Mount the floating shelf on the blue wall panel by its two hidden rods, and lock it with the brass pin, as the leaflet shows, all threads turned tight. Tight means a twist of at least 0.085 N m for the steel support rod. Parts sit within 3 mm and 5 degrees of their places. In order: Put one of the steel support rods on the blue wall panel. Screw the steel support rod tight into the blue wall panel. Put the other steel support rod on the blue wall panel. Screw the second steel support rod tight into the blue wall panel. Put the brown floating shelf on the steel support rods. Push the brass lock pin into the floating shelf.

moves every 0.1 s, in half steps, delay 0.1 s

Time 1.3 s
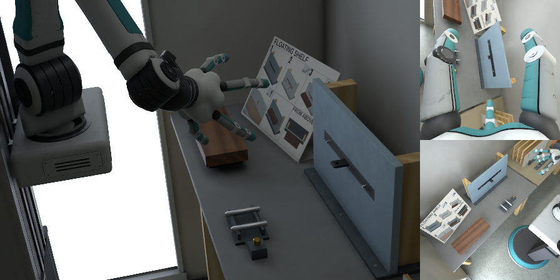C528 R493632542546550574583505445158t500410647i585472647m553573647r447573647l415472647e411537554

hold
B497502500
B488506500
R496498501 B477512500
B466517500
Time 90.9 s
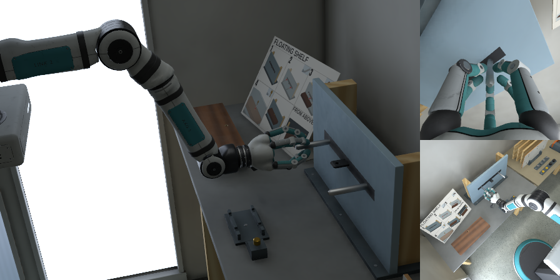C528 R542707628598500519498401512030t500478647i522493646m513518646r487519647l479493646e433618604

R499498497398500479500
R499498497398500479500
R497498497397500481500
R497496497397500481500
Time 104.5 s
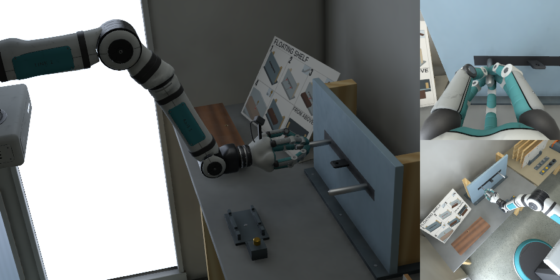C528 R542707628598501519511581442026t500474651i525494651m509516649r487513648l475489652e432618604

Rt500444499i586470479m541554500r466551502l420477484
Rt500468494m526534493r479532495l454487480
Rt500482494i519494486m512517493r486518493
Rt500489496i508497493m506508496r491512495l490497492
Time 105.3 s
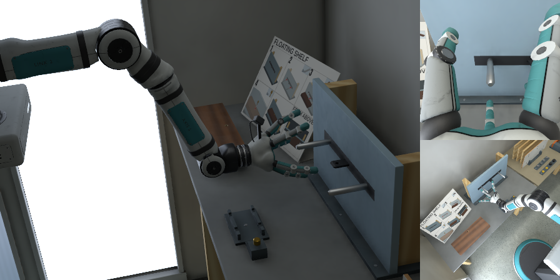C528 R542707628598501519511581442158t500409647i612464630m552572647r447572647l390464632e432618604

R468498490499500504500t500509500m495494500r505494500
R444496491500500508500t500510500m494492500r506492500
R425494493498500514500t500510500m494491500r506492500
R418492514498502518500t500508500m494491500r506492500
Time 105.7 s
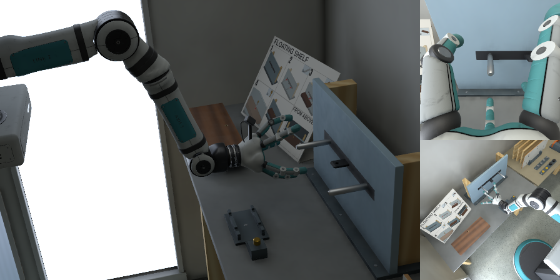C528 R531707627598507519505581441140t500422647i612464630m546563647r454563647l389464631e431609605

R419494538502504521500t500506500m494491500r506491500
R422494557503508524500t500505500m494491500r506491500
R424492569503508524500t500505500m493491500r506491500
R425492573505508525500t500507500m493491500r507491500
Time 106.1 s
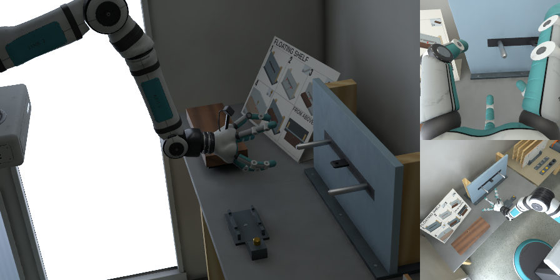C528 R514707638596524515489581443118t500430647i612464630m538552647r461553647l389464631e424595616

R426492571505510525500t500508500m493491500r507491500
R426492569506510523500t500508500m493491500r507491500
R426496569506510521500t500508500m493491500r507491500
R428500570509512519500t500508500m493490500r507491500
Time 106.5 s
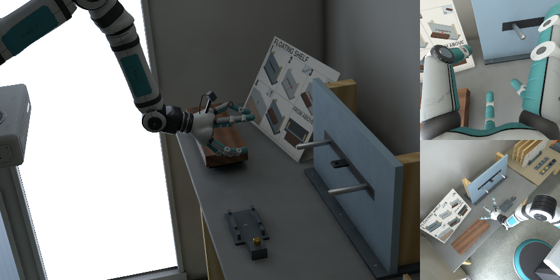C528 R498706654592539510471580448094t500440647i612464630m530542647r469542647l389464631e413586628

R429500572510512516500t500508500m493490500r507490500
R429504572512512510500t500509500m497495500r503495500
R429508572513514506500t500510500m497496500r503495500
R429512572516516503500t500511500r502497500
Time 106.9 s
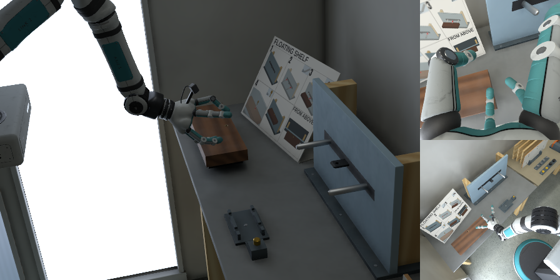C528 R483708670589546505460582458073t500451647i612464630m524534647r475534647l389464631e401584640

R431514573518516497500t500506500
R431518573519514493500t500506500
R431520573520516489500t500503499i501500499m499498499r502498499
R434522572521516488500t500506498i499500501m497495498r503496498l500500499
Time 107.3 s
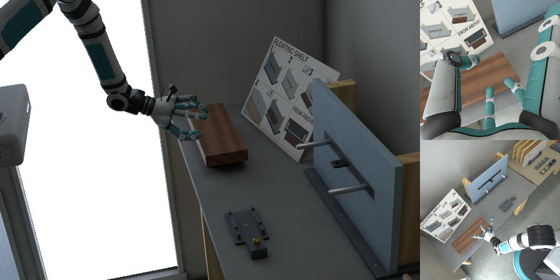C528 R468712686591542500460588475064t500459647i612464630m523532647r477532647l389464631e390592653

R434522572521514488500t500502500i501500499m500499500r500500499l497499497
R437522568519514487500m501501501r499501501
R440520565519512487500l497499498
R451514550516510490500i502499498r499501501l497499497
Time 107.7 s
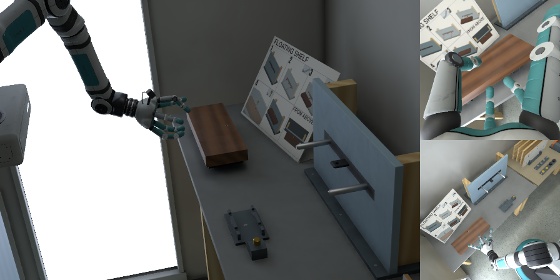C528 R454717702594533496467594493062t500461647i611464631m523531647r477531647l389464631e379605663

R467508534510506495500m500501500
R483504516505502497500
hold
hold
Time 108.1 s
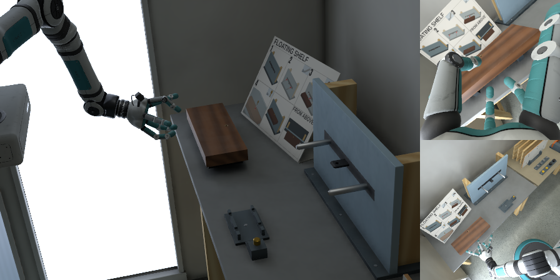C528 R450719707595531494469595498062t500461647i613463629m523532647r477532647l387463629e375609665

hold
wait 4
R506510500501502496500
R514526502500502494500
R522544503499500491500
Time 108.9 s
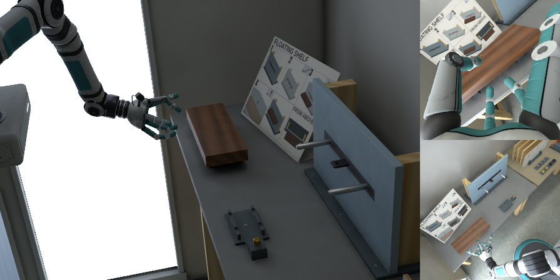C528 R451720707595529494471596499062t500461647i613463629m523532647r477532647l387463629e376613666

R528554504500500487500
R532558506500500487500
R534552506501500490500
R537532507500500492500
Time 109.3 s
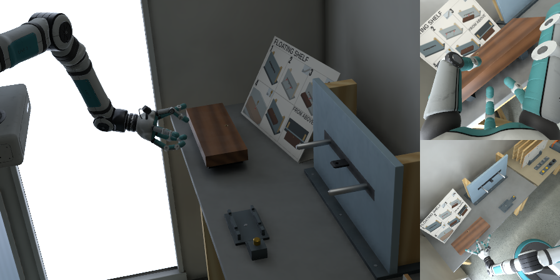C528 R458732709597521493478598498062t500461647i613463629m523532647r477532647l387463629e379633665

R542512507
R544502507
R546498506
R546496508
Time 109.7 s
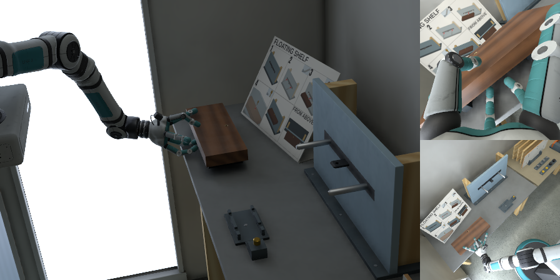C528 R467735711598519492481598498062t500461647i613463629m523532647r477532647l387463629e383640662

R544496507
R536498505
R529496503
R515498500
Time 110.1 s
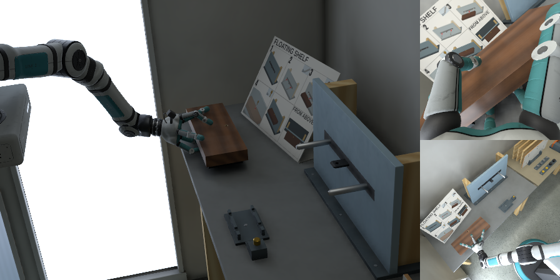C528 R477735712598519492481598498062t500461647i613463629m523532647r477532647l387463629e386645659

hold
hold
R499496497
Rt500502500m499498500r501498500
Rt500506500m497495500r504495500
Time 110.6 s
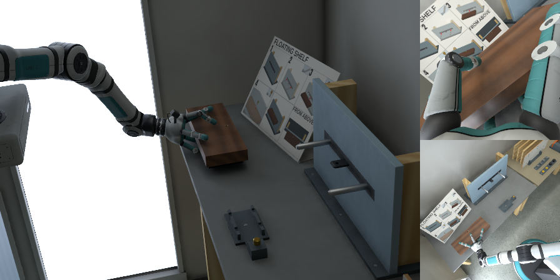C528 R478735713598519493481598498062t500461647i613463629m523531647r477531647l387463629e386645659

Rt500509500m495493500r505493500
Rt500511500m494491500r507491500
Rt500511500m493490500r507491500
Rt500511500r507490500
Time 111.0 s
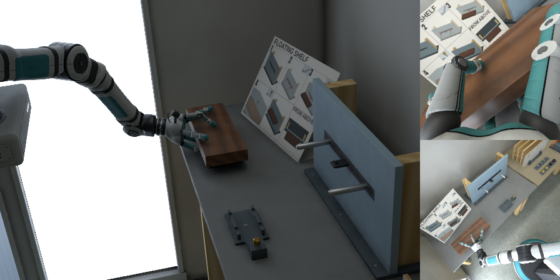C528 R478735713598519493481598498042t500472647i613463629m517524648r483523648l387463629e386645659

Rt500505497m497495497r502496497l501501501
Rt500515491i497501503m492488492r507489492l505502505
Rt500524485i494502505m488481487r511482487l506502505
Rt500525485i492503507m488480488r512481488l506502505
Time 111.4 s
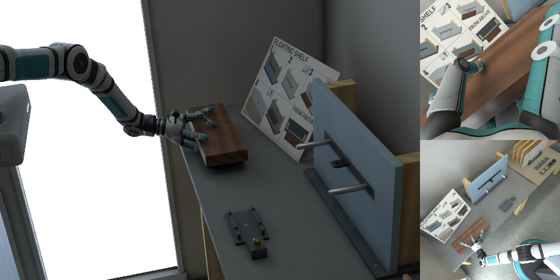C528 R478735713598519493481598498038t500474646i610464632m514524646r485523646l390464632e387645659

Rt500526485m489478488r512479488l506502505
Ri494502505m490478488r511479488l506502505
Ri494502505l506502505
R494494498i494502504m491478488l506502504
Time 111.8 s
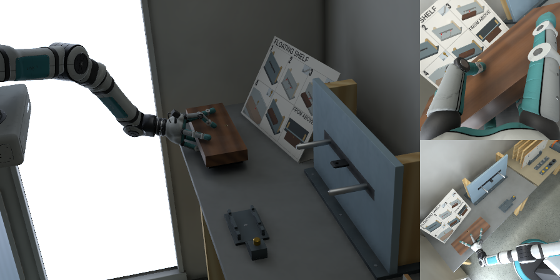C528 R478735713598518493481598498037t500474646i603467638m514523646r486522646l397467638e386645659

R494478498i497501502m491477488r510478488l505501503
R496458499
R500430500i497501502m492477488r509477488l504501502
R499410497l504502503
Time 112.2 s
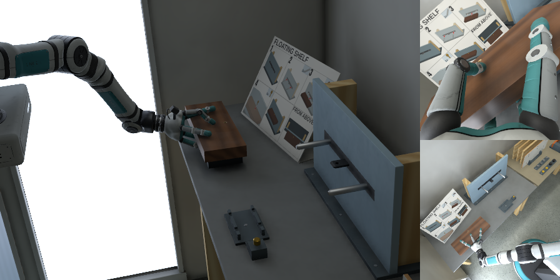C528 R478728713598519493481598498037t500475646i599468640m514523646r487523646l403468641e387636660

R499404497
R499410497m493476488r508476488l503501502
R499428497r507476488l500500499
R499448497
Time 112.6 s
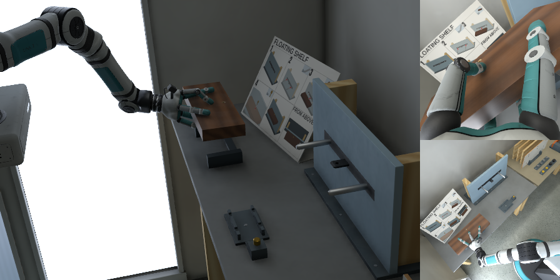C528 R478711713598519493481598498037t500475646i596469642m514523646r487523646l407470644e387618661

R499472497l500500499
R499486497m493476488l504501502
hold
Rm494476488r506476488l504501502
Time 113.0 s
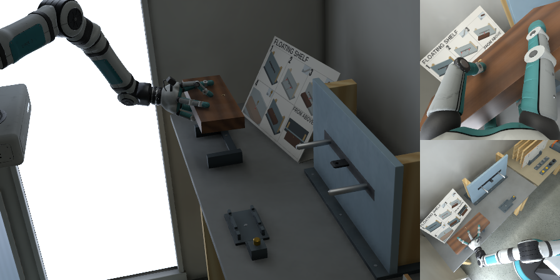C528 R478708713598519493481598498037t500475646i596469642m514523646r487523646l409470644e387615661

hold
B501494500
B502484500
Rt500526484m495476488r505476488 B504472500
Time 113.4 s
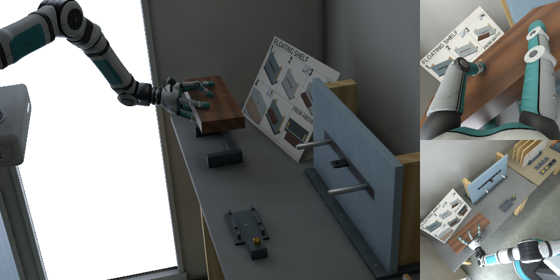C528 R479708711598519493481598498037t500475646i596469642m514523646r487523646l411471645e388615658

B505461500
B507452499
Rr504475488 B508445499
B508439500
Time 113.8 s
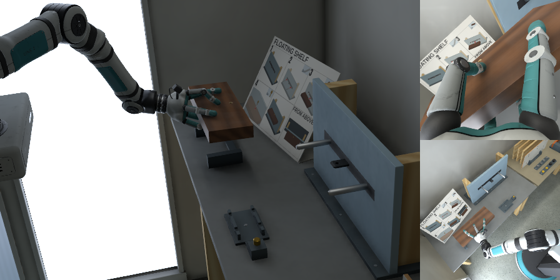C528 R486708690598519492481598498037t500475646i596469642m514523646r486523646l411471645e395615639

R496496499t500526485m496476489 B508436500
B509435499
Rt500525485r503475489 B509436499
B508439499
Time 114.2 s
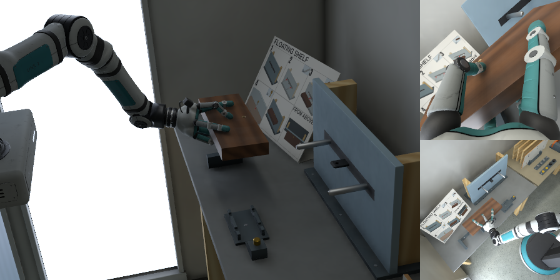C528 R495708663598519492481598498037t500475646i596469642m514523646r486523646l411471645e404615612

B508444500
Rt500526484m497476489r502475488 B507452500
B505461500
B504471499
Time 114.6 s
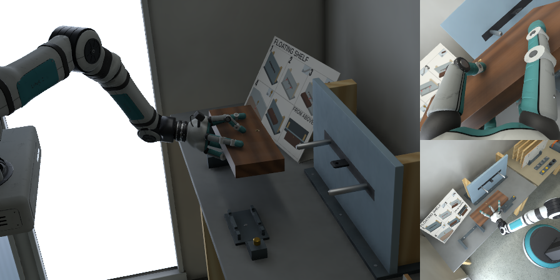C528 R502708643598519492481598498037t500475646i596469642m514523646r486523646l411470645e411616591

Rt500525485m498476489r502475489 B502482500
hold
hold
hold
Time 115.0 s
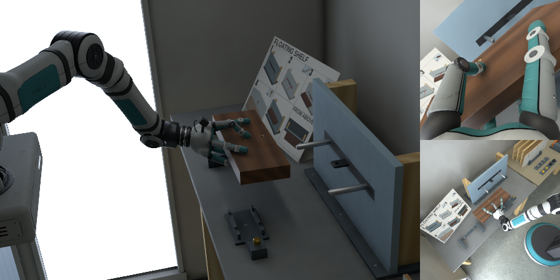C528 R503708639598519492481598498037t500475646i596469642m515523646r486523646l411470645e412616587

hold
Rm499476489r501475489
hold
hold
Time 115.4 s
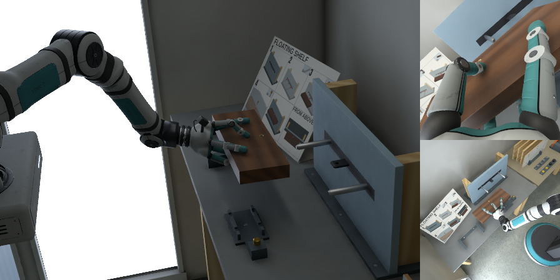C528 R503708638598519492481598498037t500475646i596469642m515523646r486523646l411470645e412615587

hold
R502494480m500475490r500474489
R507494458
R515494431501500498500
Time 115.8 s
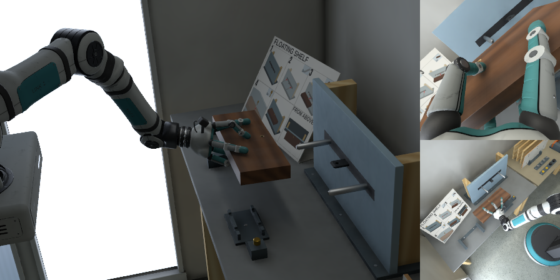C528 R504708635598519492481598498037t500475646i596469642m515523646r486522646l411470645e413613586

R521494412
R522494400501500498500r499474489
R523494398
R523494396501502496500
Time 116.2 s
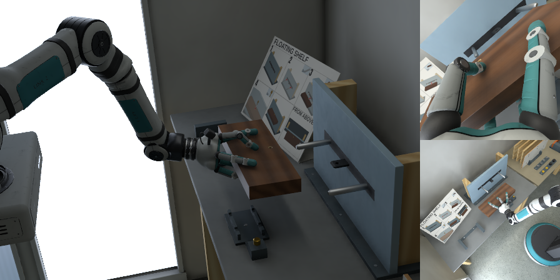C528 R509708615598518493481598498037t500474646i596469642m515523646r486522646l411470645e420605580

R525494397
R529496406
R533496420499500498500m501475490r498474489
R533494454
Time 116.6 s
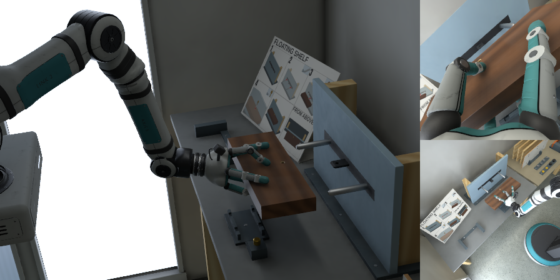C528 R515708595598517493483599498037t500474646i596469642m515523646r486522646l411470645e429602572

R532494485
R518494501
hold
hold
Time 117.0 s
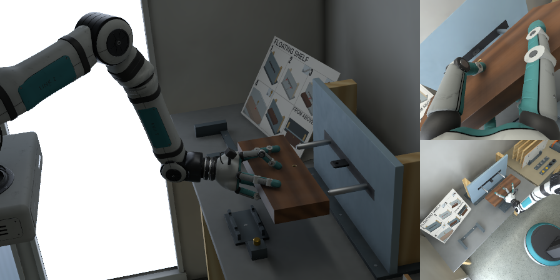C528 R520708594598517493483599498037t500474646i596469642m515523646r486522646l411470645e431603570

hold
Rm502475490r497474489
hold
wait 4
R507494498502500499500m503475490r496474489
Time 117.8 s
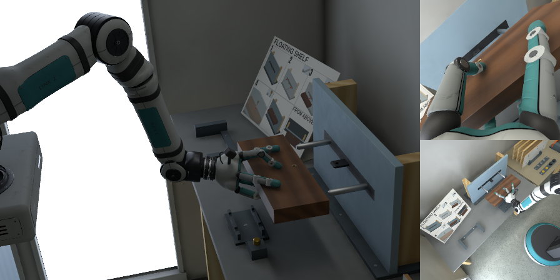C528 R520708593598517492483599498037t500474646i596469642m515523646r486522646l411470645e431603570

R516494501504498499500
R522494503504498499500
R520494502
R516494501
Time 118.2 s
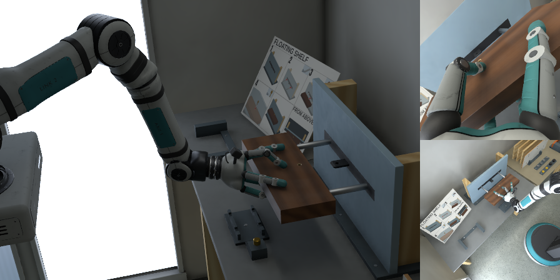C528 R525708594598517494483599500037t500474646i596469642m515522646r485522646l411470645e433604569

R515494500
R508494500
hold
hold
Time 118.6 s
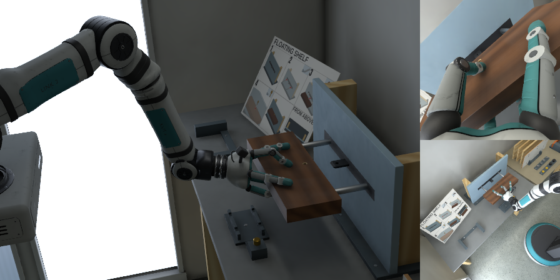C528 R527708595598517494483599500037t500474646i596469642m515522646r485522646l411470645e434605568

hold
hold
R515494500
R530496503
R543496505
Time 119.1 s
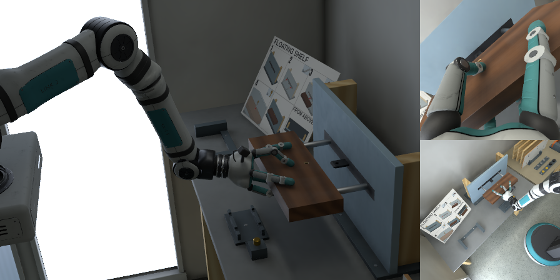C528 R530708595598517494483599500037t500474646i596469642m515522646r485522646l411470645e435606568

R548494508
R550492509
R548494508
R544494507
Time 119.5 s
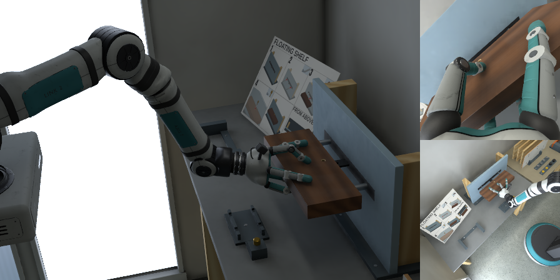C528 R542708598598517493483599500037t500474646i596469642m515522646r485522646l411470645e438611566

R538494505
R528494504
R516494501
R506492500m504475490r495474490
